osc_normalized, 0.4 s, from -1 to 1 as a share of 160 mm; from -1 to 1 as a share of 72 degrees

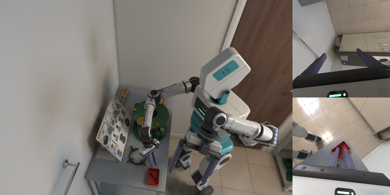R 522 61 161, -7 40 -92, 98 20 1, 20. L 551 342 618, 48 28 -83, -76 60 -24, 128. Base. Camera 878 569 1398, -33 -62 -71, -90 44 4

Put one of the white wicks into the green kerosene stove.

[-0.046, -0.437, 0.382, -0.063, -0.010, -0.024, 0.69, 0.000, 0.000, 0.000, 0.000, 0.000, 0.000, -1.00, 0.000, 0.000, 0.000]
